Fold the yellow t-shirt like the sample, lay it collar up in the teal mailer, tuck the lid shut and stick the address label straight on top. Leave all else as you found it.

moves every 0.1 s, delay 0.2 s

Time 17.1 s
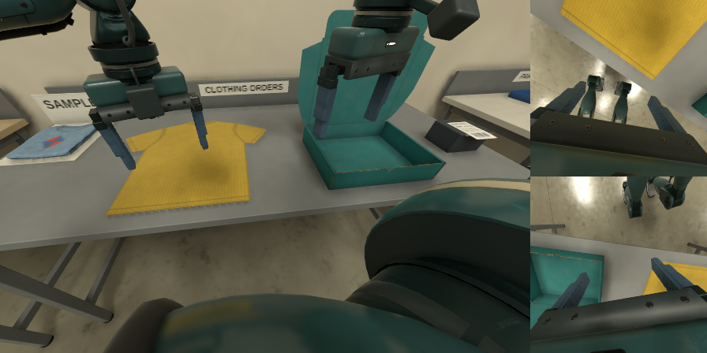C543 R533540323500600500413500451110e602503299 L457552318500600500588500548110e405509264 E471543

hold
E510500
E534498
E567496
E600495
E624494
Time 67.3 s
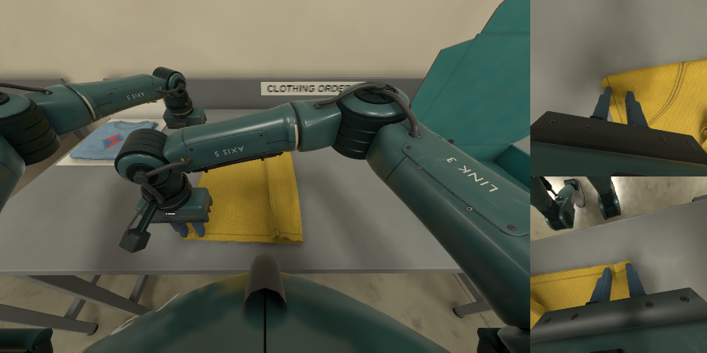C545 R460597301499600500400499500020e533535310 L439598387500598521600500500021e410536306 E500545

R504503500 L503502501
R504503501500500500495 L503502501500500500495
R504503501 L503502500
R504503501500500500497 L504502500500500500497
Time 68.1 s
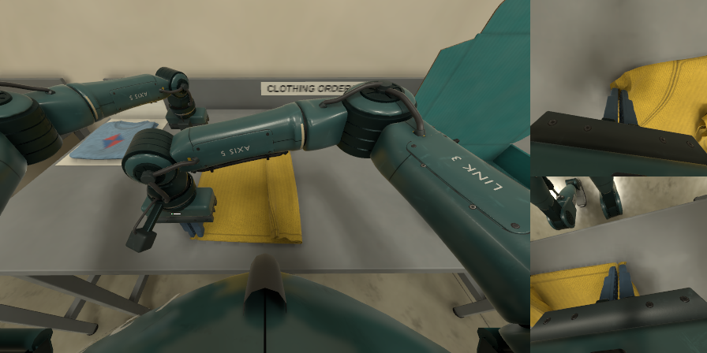C545 R462597301499600500400499500005e535535310 L440598387500598521600500500005e411536307 E500545

R502503501500500499495 L501502500500500500495
hold
hold
hold
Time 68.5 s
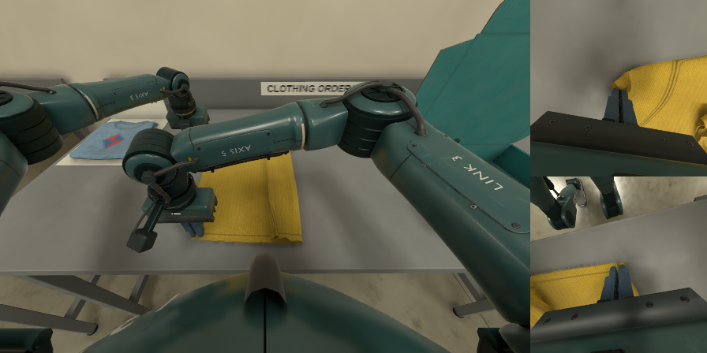C545 R462597301500600500400500500003e536535310 L441598387500598521600500500003e411536307 E500545

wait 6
R501500501500500501500 L503492500
R502496500500500503500 L506483500501501501500
R503494500500500504500 L509477501502501502500
R503493500500500504500 L509477500502500503500
R503494500500500504500 L511478500502500503500
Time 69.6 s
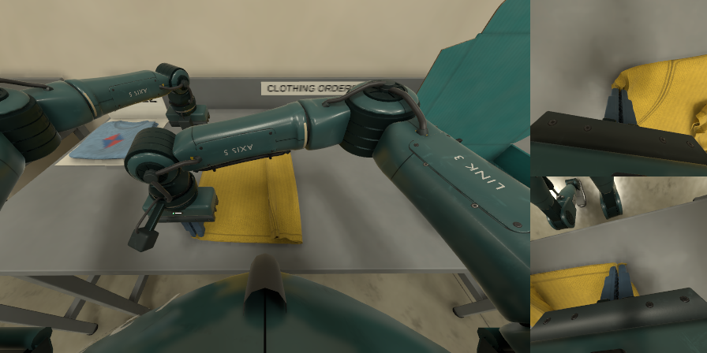C545 R463596301497600500400497500003e538534311 L442594387499598522600501499003e411533306 E500545

R503495500500500505500 L513479500502500503500
R503494500500500505500 L516480500502500502500
R504494500500500505500 L518481500502501503500
R505495500500500506500 L520482499503501503500
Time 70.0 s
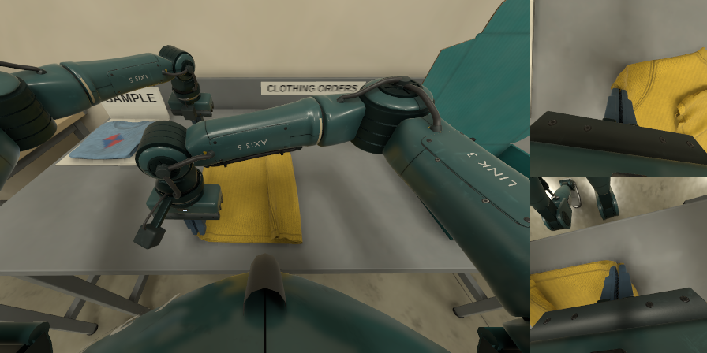C545 R464594301491600500400491500003e543534312 L447585387495597525600505500003e414528307 E500545

R506496500499500506500 L523483499503501503500
R506496499499500506500 L525486500503500503500e518488503
R506496499500500506500 L527488500503500503500
R507497500500500506500 L529491500503500503500
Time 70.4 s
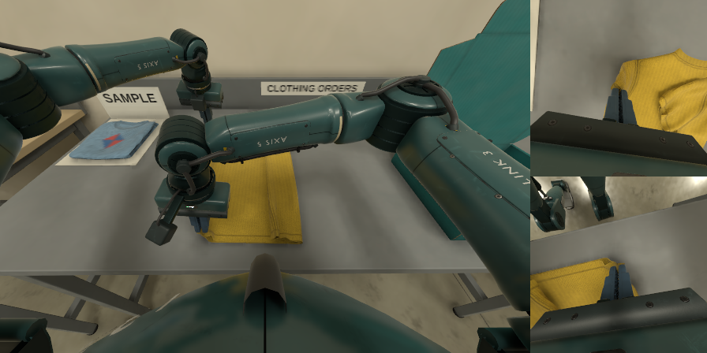C545 R466592301483598500402483500003e550535312 L456577386492595529600509499003e420524308 E500545

R507498500500500506500 L529494500503500504500
R507499500499500507500 L530497500503501504500
R507499500499500507500 L530500500503501503500
R507500500500500506500 L529504500503500503500
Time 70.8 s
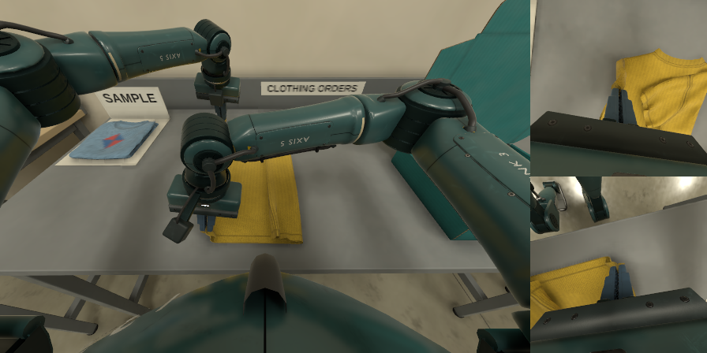C545 R469590301474597500403474500003e557536313 L468574386487594533599514499003e430521310 E500545

R507501500500500506500 L528508500503500503500
R506502499500500506500 L526510499503501503500
R505502500500500506500 L524512500503501503500
R505503500500500506500 L521514500502500503500
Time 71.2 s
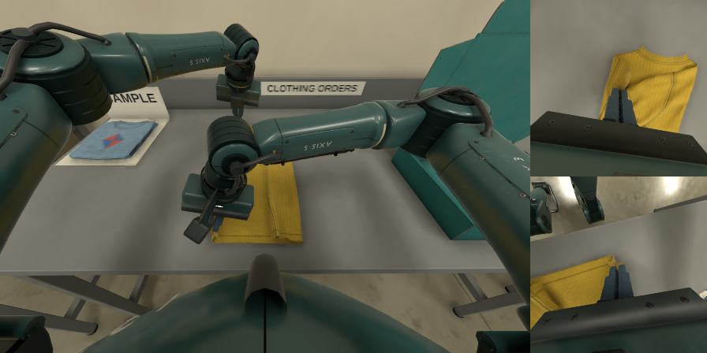C545 R472591301465594500406465500003e565539312 L480576386483591537598518499003e439523311 E500545

R505503500499500506500 L519516500502500503500
R504503500499500505500 L517517500503500503500
R503503500500500505500 L514517500503501503500
R502504500500500505500 L512518500502501503500
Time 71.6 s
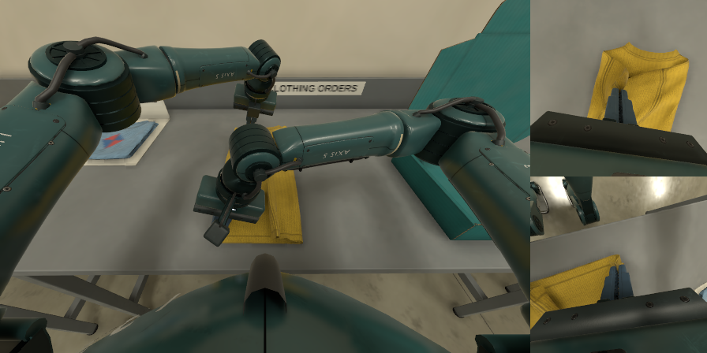C545 R474592301458591500409458500003e571542312 L489582386480589540597523499003e448526311 E500545

R502504500500500505500 L510518500502500502500
R502505500500499504500 L508519500502500502500
R502504500500500503500 L506518500501500502500
R501503500500500502500 L503512500
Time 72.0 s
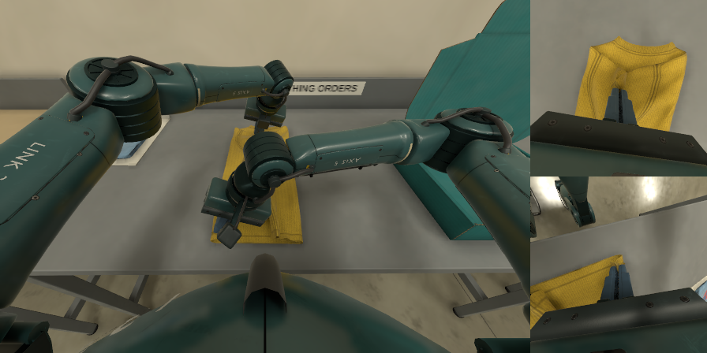C545 R475593301452588500412452500003e576545310 L494589386477587543597526500003e453530312 E500545

hold
hold
L500499500
hold
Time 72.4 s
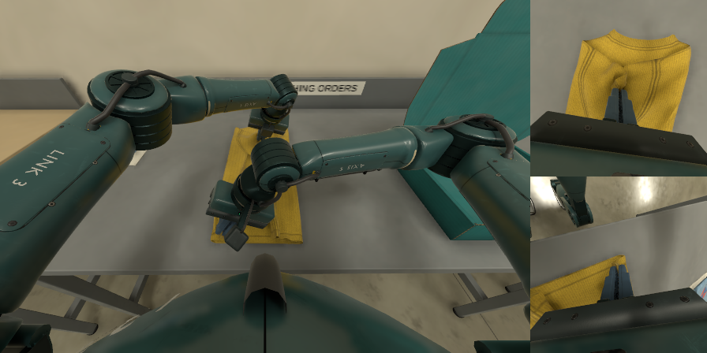C545 R476594301450586500414450500003e577546310 L495593386475587543596527500003e454532312 E500545

L502500500
L506501500
R501500500 L509502499
R502500500 L510501499
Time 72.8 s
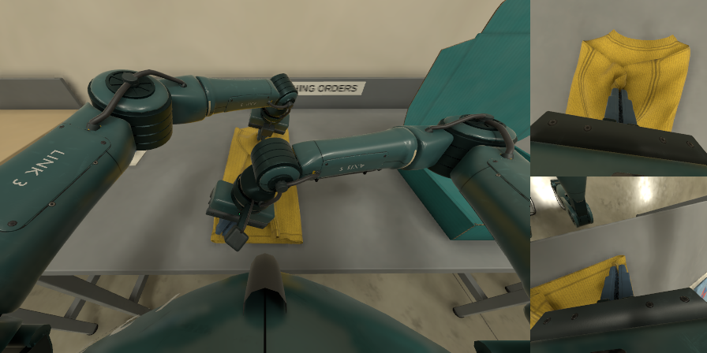C545 R476594301450587500413450500003e577546310 L496593386475587543596527500003e455533311 E500545

R502500500 L509501499
R502500500 L506502499501500499500
R502501500500500499510 L504502499501500498510
R504501500500500496506 L504500499500500496507
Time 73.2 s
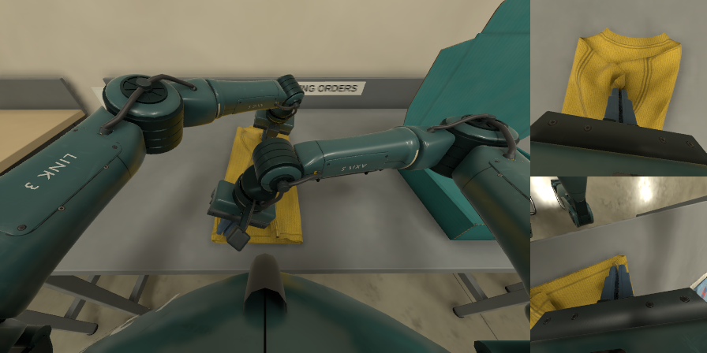C545 R477594301450587500413450500003e577546310 L500594386476587544596527500003e458534311 E500545

R505501500500500493510 L506500498499500495509
R507500500500500492500 L507500498500500494500
R509500501500500491500 L509500498500500493500
R511501501501500489500 L511499497500500493500
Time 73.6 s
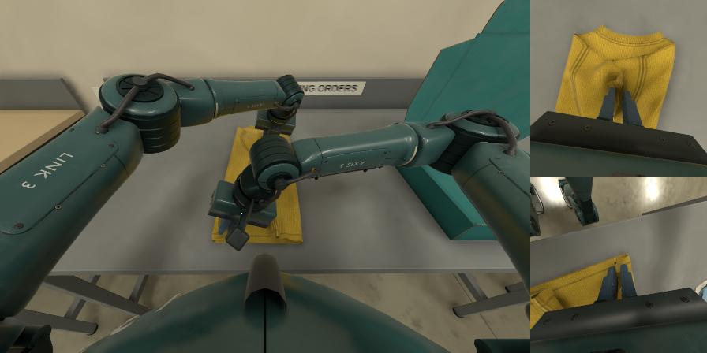C545 R479595301457590500410457500018e576544311 L502594385481588544598521500018e457533311 E500545

R513501501501500488500 L514500496500500493500
R515501500500501489500 L515499497500500492500
R516500500500501490500 L515498497500501493500
R516498500500500490500e498487500 L514496496500500494500
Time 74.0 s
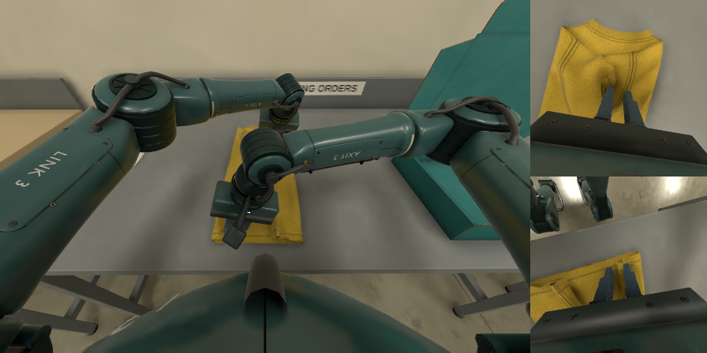C545 R484595301471596500404471500018e573539311 L507594384491590544599510500018e455533311 E500545

R517494501500500490506e497483499 L513492496500500495506
R518489501500500490500e499482498 L510485496500500495500
R520482501500500490506e503484498 L504479494500500496509
R526476501500500491500e510482495 L495473491498500498500
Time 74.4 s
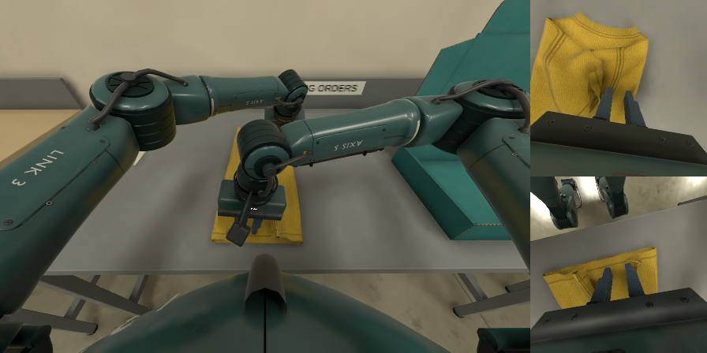C545 R491592301485599500401485500024e572533311 L512590382498590544600502500024e455532311 E500545

R532473501500500492506 L485471488496500499506
R538475500500500493500 L474472485495500500500
R534480500500500494500 L472476486496500500500
R520490500500500496500 L482487492497500500500
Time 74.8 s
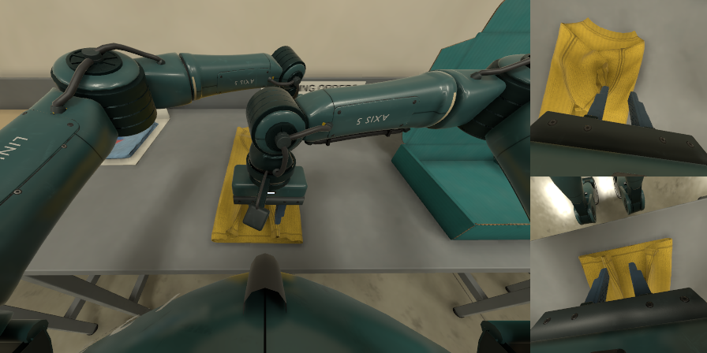C545 R504582301496600500400496500036e579526308 L507579377500592540600500500036e446524311 E500545

L495497497
L500501500
hold
hold
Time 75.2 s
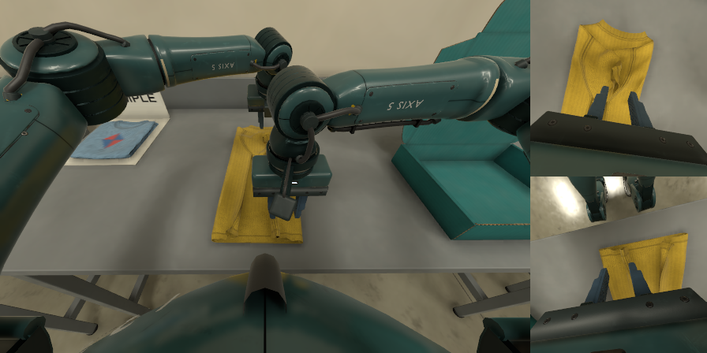C545 R509579301500600500400500500036e583524306 L502575375500593537600500500036e441522311 E500545

hold
L500501501
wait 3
R506498510501506502500 L492500502500495497500
R511496521502511504500 L485500504500490493500
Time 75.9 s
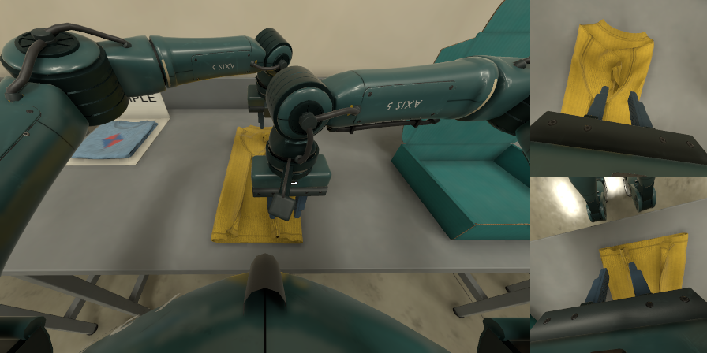C545 R509579301500600500400500500036e582524306 L502576375500593537600500500036e441522311 E500545

R513495527502514505500 L480500505499488491500
R513495527501514505500 L480500505499488491500
R513495527501514505500 L480500505499487491500
R513496528502515505500 L480501506499486491500e481499497
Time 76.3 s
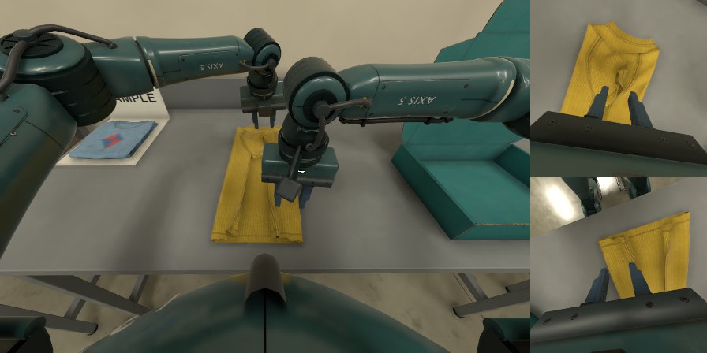C545 R513578309495600502401494515036e591526303 L496576377504593537599491513036e433523310 E500545

R512497529502515505500 L480501506499486491500
R512497529502516505500 L480500506499486491500
R512497529502516506500 L481501506499486490500
R511497529503516506500e511501493 L482501507499485490500
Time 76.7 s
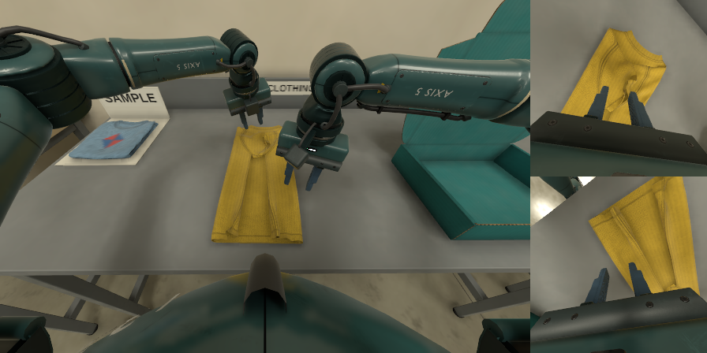C545 R518576321488599506407487535036e597528300 L488576379509592537592478533036e425523309 E500545

R510497529503516506500e509500494 L483501507499485490500
R509497530503517506500 L484500507499485490500
R509498530502517506500 L485501507499485490500
R508499530502517506500 L487501507499484490500
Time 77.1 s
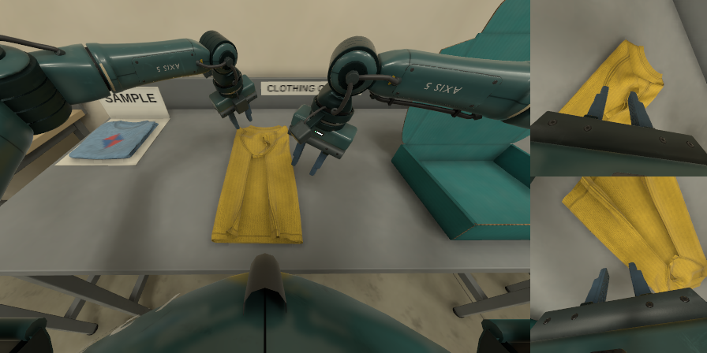C545 R523575333482598513420478556036e601529297 L480576382514591538579466552036e419525308 E500545

R506499530502517506500 L489501507500484489500
R504499529502518506500 L491501508500484489500
R503499529503518506500 L493501508499484489500
R502499528503517507500 L495501508499484489500
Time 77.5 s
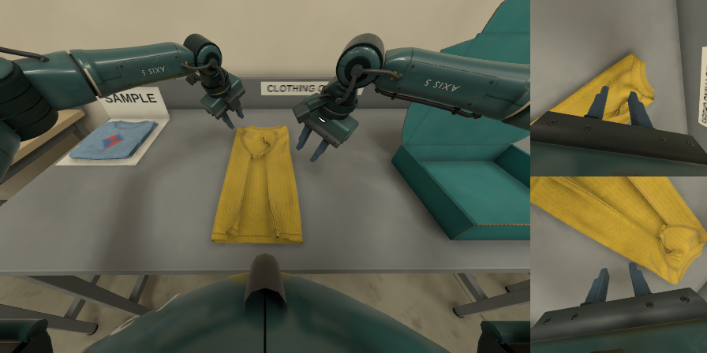C545 R527575346478596520439471573036e601530297 L475577385519589541559456568036e414527307 E500545

R500499528501517507500 L498501508497485489500
R498500527498516508500 L501502508496486489500
R497502527497515509500 L502503508495486489500
R498503526497515510500 L501503507495486489500
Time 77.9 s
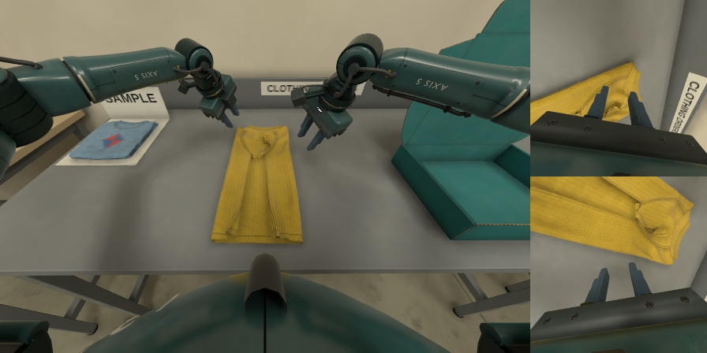C545 R527574358476593528462465586036e599532299 L474577389523587543534451580036e413529307 E500545

R497502525497515510500e492502505 L501503507495486489500
R496503525497515510500 L501505507495487490500
R496504525497515509500 L501505508495487490500
R496506525496515510500 L501504508495487489500
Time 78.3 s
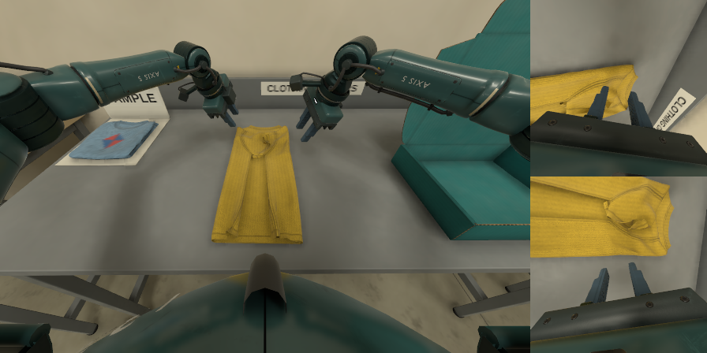C545 R526575369469590529487466593036e595533302 L474578392528586542509454588036e415532308 E500545

R495506524497515510500 L502506508494487489500
R494507523497514509500 L502507508494487489500
R494507523497514509500 L502506508495487490500
R493507523497514509500 L501506507495487490500
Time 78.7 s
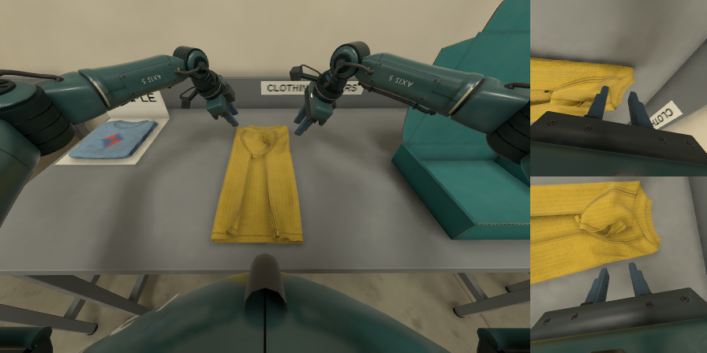C545 R525578379463587532512471595036e590537305 L475581395534585540486462591036e417535309 E500545

R492508522497514509500 L502506507495487490500
R492508521497514508500 L502507508496487490500
R492509520497514508500 L502508508496488490500
R491509520498513508500 L502507508495488490500
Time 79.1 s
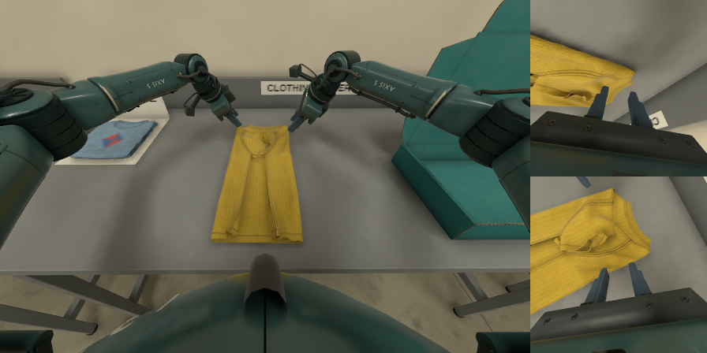C545 R522581389459584535534479591036e584540308 L475583398538583541463473589036e418538310 E500545

R491509519498513508500 L503507507495488491500
R490509518497512508500 L503507507496489491500
R489509517497512508500 L503507507496489491500
R489509517498512508500 L502507508496489492500
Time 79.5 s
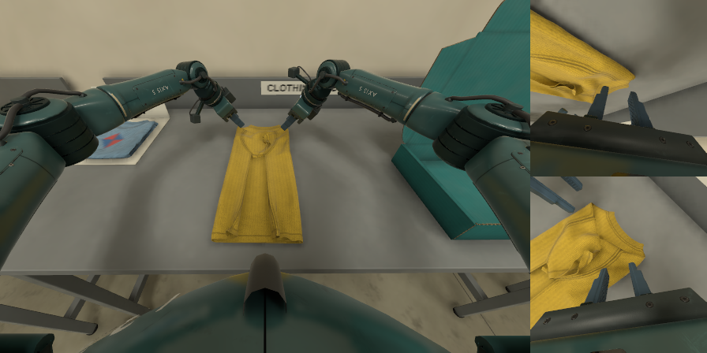C545 R519585397457581540553487584036e577543310 L477586401542580543445485582036e420541310 E500545

R489510516498512508500 L503507508496489492500
R489509515498511507500 L503506507496491492500
R492506509499507504500 L502504504498494495500
hold
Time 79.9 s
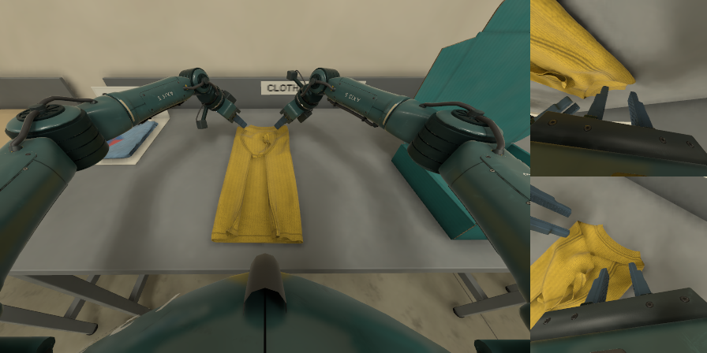C545 R514589404455577544568498574036e568546312 L478589404545577545432497573036e423544311 E500545

hold
hold
R503501500 L501502498
R506503499 L503504496
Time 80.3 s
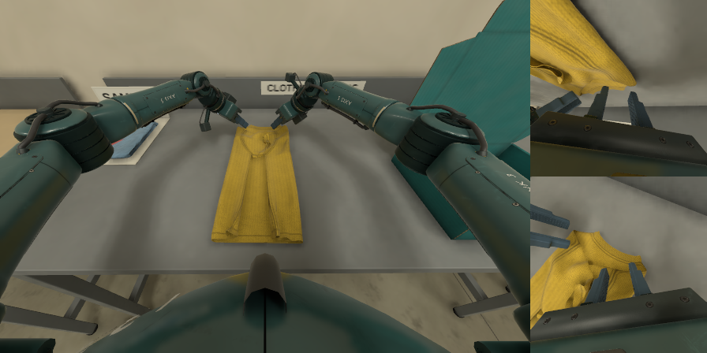C545 R513590405455577546571500571036e568547312 L478590405545576546429500571036e423544311 E500545

R507506498 L505507494
R506508498 L505509495
R504510499 L503510497
R501510500 L501510499
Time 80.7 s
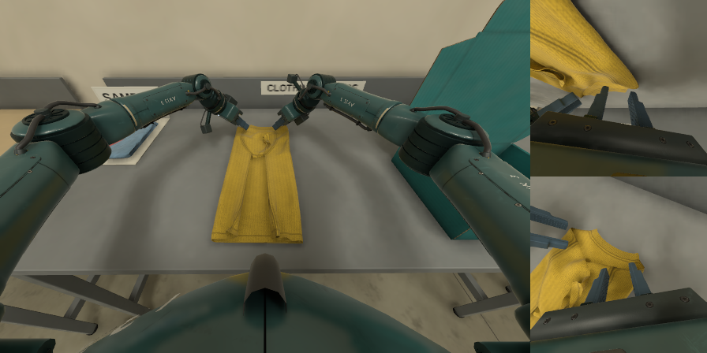C545 R515591405455577546571499571036e570548312 L479592403545576546429500571036e421545311 E500545

R500510500 L500510500
R499508500 L500509500
R500505500
L500503500
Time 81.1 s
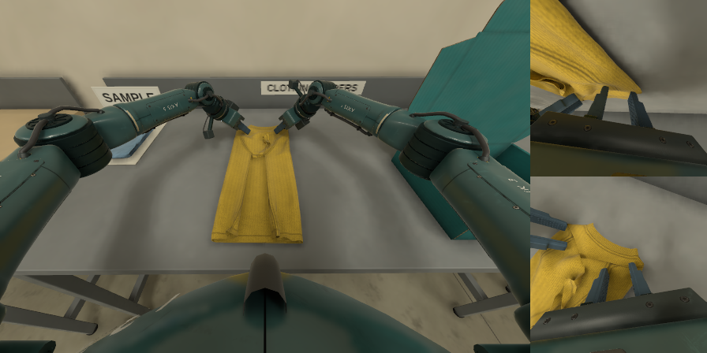C545 R516595405455576546571499571036e570550311 L480596403545576546429500571036e422547310 E500545

R500503500499500500500
hold
hold
hold
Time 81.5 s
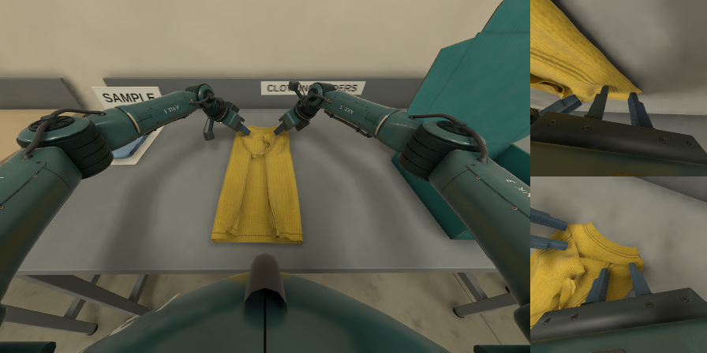C545 R516596405455576546571500571036e570550312 L480596403546576546429499571036e422547311 E500545

hold
L500503499
R499503499499500500495 L501503498499500500495
R498503498 L502503498
R498503498500500500490 L502503498499500500493
R498503498 L502503498
R499503498499500499496 L501503499500500501495
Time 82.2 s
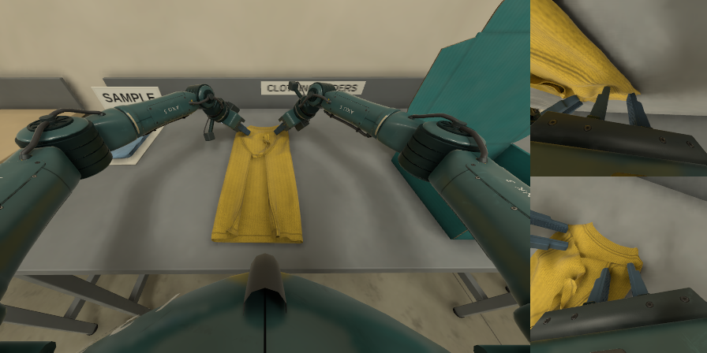C545 R515596404454576546571500571027e570550311 L480596402546576546429500571027e421547311 E500545

R498503498 L501503498
R498503498499500500494 L501503498499500500494
R498503498500500500500 L502503498
R499503498500500500495 L502503499499500500495
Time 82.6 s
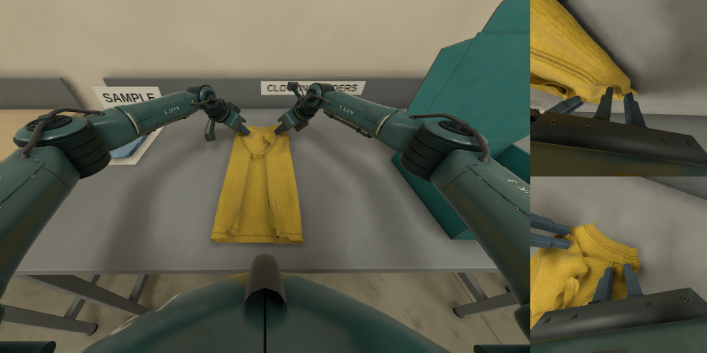C545 R514596404455577546571500571016e571550311 L481596402545576546429499571016e421547310 E500545

R498503498 L502503498
R499503499499500500497 L501503498500500501497
R498503498 L502503498
hold
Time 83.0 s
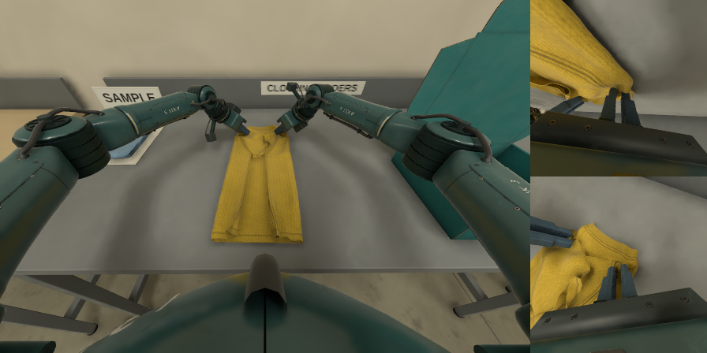C545 R514596403454576546571500571006e571550311 L482596401546576546429500571006e420546310 E500545

R499503499 L501503499
L501503499
R500503499499500499495 L501503499499501500495
hold
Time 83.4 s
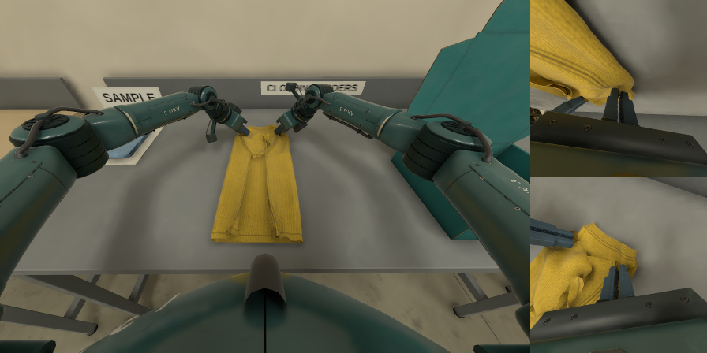C545 R513596403454576546571500571005e572550311 L482596401545576546429499570005e420546310 E500545

R500503500
R500503500500500500500
hold
hold
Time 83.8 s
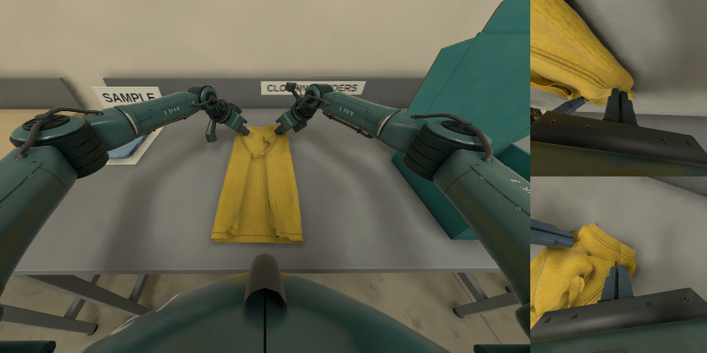C545 R513596402455577546571500571003e572550311 L482596401546576546429500571003e420546310 E500545

hold
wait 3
R500495498499499499500 L500495498
R500486496499498499500 L500486496500502501500
R500480494500497499500 L500480494500503501500
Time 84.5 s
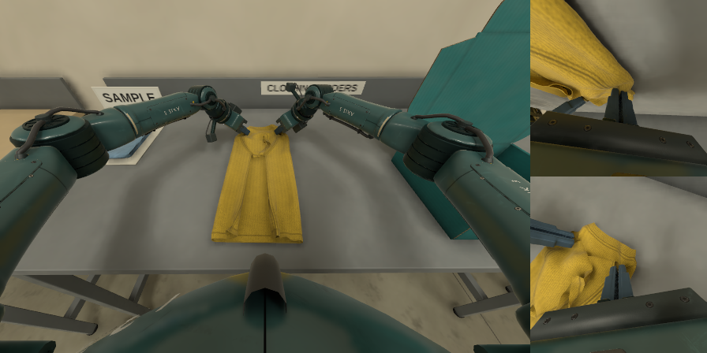C545 R513595402455577545570500571003e572549311 L482596400546576545430500571003e420546310 E500545

R500480493501497499500 L500479493500504501500e493486498
R500480492501496499500 L500480492500504500500
R500480491500496499500 L500480491500504501500
R499480489500496500500 L500480488500504501500
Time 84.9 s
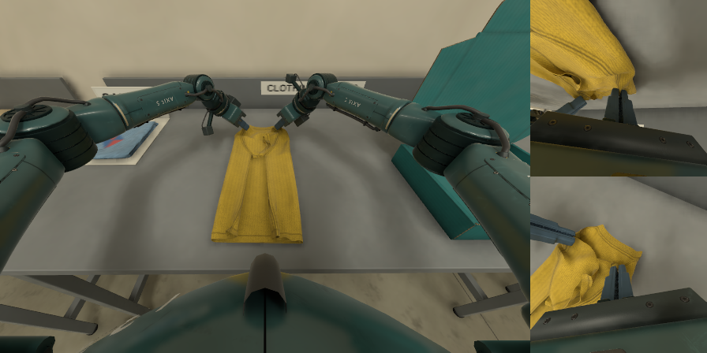C545 R513587399454577544567498574003e575545311 L482588397547577544433499574003e417541309 E500545

R499480489500496499500 L500480489501504501500
R500488492 L499487492
R500495497 L500495497
hold
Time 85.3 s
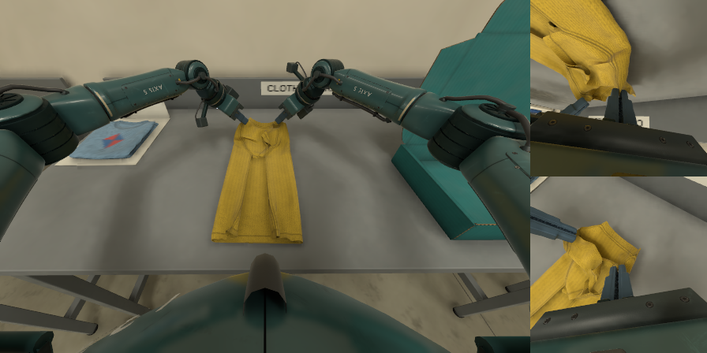C545 R513579395452577541563497578003e578542310 L482580393548577542437497577003e413537308 E500545

hold
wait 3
R500499499 L500499499500501500500
R500492493500498500500 L500491493500503500500
R500483487501496499500 L500483487500504501500
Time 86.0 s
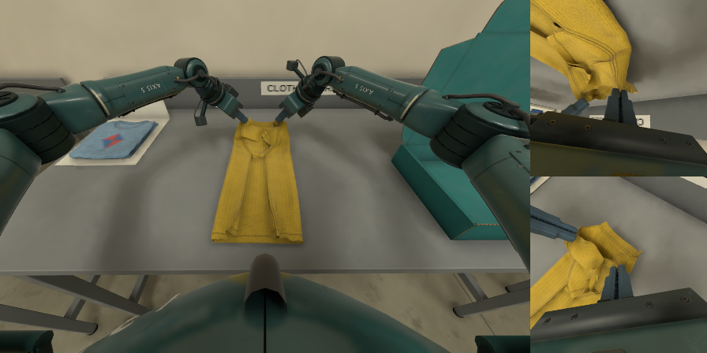C545 R513579395452578541563498578003e579541310 L482580393548577542437498577003e413537308 E500545

R500478482501495499500 L500478482501505502500
R500479480500495498500 L499478480501505502500
R500480478500495498500 L499480478500506501500
R499480476501494498500 L499480477500506501500
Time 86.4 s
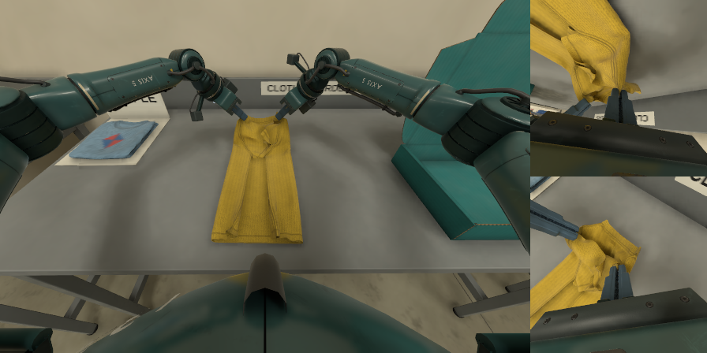C545 R513573389451578540559496581003e583538308 L482573388549578540441496581003e409533305 E500545

R499481474501494499500 L500482475500506502500
R500483473500494499500 L500482473501506502500
R500485471500494498500 L500485471501506502500
R500487469500494498500 L499486470501506502500
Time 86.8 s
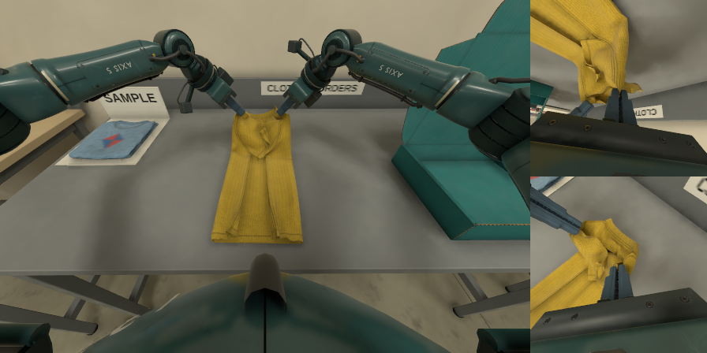C545 R512564379450578536552494585003e590534305 L482565378551578536448494585003e403529302 E500545

R500489468501494498500 L500489468500506502500
R500491467501494498500e515491490 L500491467500506502500e486491488
R499494466500494498500 L500494467500506502500
R499495465500493498500 L499495466501507502500
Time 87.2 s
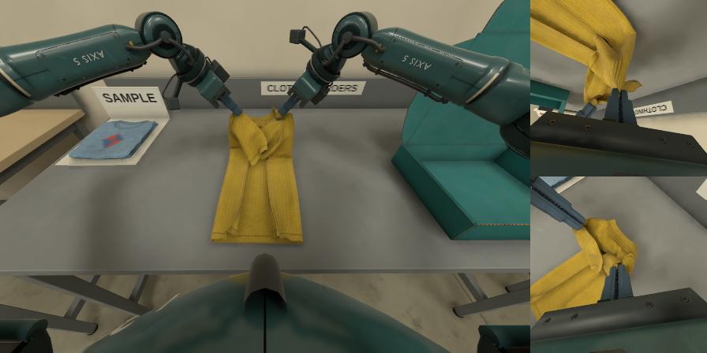C545 R512559366449579533545491589003e596531301 L482560365551579533455492589003e397526297 E500545

R500499465501493497500 L499498466501507502500
R500501466501494497500 L499501466501507503500
R500503466501494498500 L500504466501506503500
R500505466501494498500 L500506467501506502500
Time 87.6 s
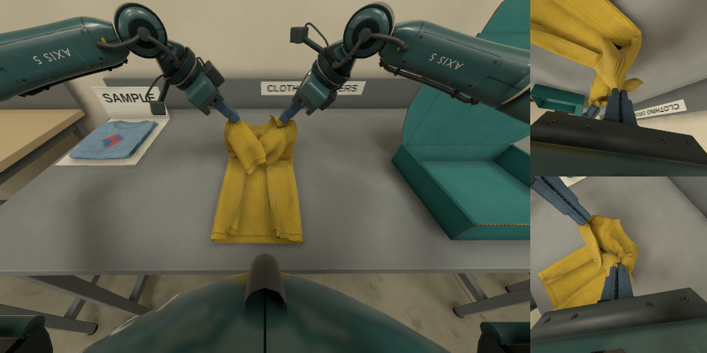C545 R511558351449581530536489593003e601530297 L481558351552580530464489593003e391525292 E500545

R500508467501494498500 L500508469500506502500
R499510470500494498500 L500510471500506502500
R500507482500496498500 L500507482500504502500
hold
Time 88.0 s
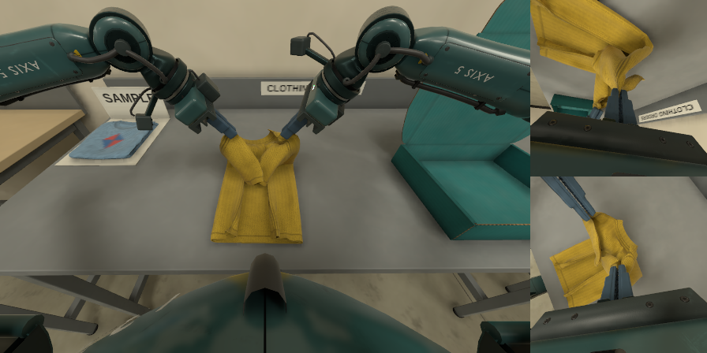C545 R511560338449582527528486595003e606530294 L481561337551582526472487595003e386526288 E500545

R500500500 L500500500
L500500500
hold
hold
